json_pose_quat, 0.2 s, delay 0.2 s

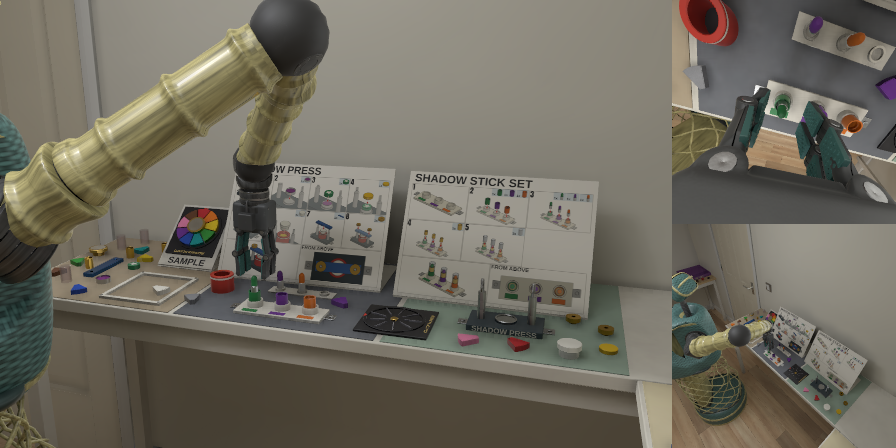R 593 -152 96, -2 2 -100, 44 -90 -3, 47. Base. Camera -273 -1293 584, 67 69 -27, 71 -70 -1
{"arm": {"position": [0.593, -0.152, 0.096], "rotation": [0.013, -0.974, -0.226, 0.005], "gripper": 0.047}, "base": [0.000, 0.000, 0.000]}

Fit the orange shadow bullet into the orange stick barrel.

{"arm": {"position": [0.664, -0.153, 0.116], "rotation": [0.009, -0.974, -0.226, 0.007]}}
